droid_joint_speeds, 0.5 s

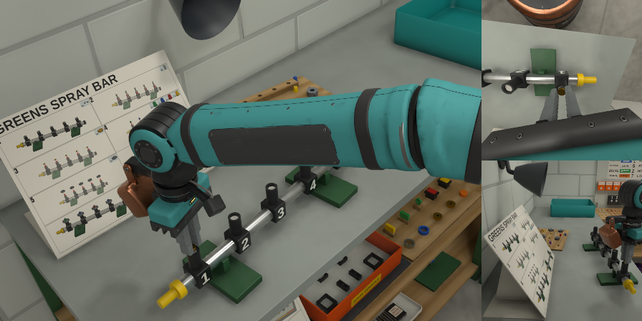R joints -33 -7 113 0 75 1, 489 277 128, -1 0 -100, -53 85 0, 15. Base. Camera -133 446 782, 72 -33 -61, -49 -87 -10

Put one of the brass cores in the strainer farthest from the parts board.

[0.00, 0.00, 0.02, 0.00, -0.02, 0.00, 0.88, 0.000, 0.000, 0.000]
